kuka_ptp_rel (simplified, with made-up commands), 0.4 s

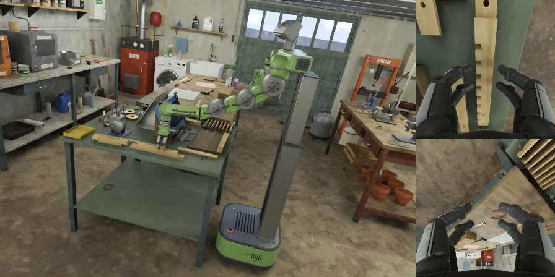R joints 75 -22 74 77 142 133 21, 241 -620 254, 27 -33 -91, 77 64 0, 48, tips 18 -32 147, 18 32 146, -18 32 146, -18 -32 146. L joints 4 51 -1 36 148 103 54, 665 237 52, 0 0 -100, 0 100 0, 42, tips 19 29 146, 18 -29 147, -18 -29 147, -18 29 146. Torso joints 766. Base. Camera 158 1772 833, 14 -91 -39, -97 -21 14

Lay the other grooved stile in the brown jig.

R: GRIP(48.6)
L: PTP_REL {A1 -0.37, A2 7.87, A3 -6.47, A4 -9.18, A5 3.95, A6 -9.69, A7 4.66}
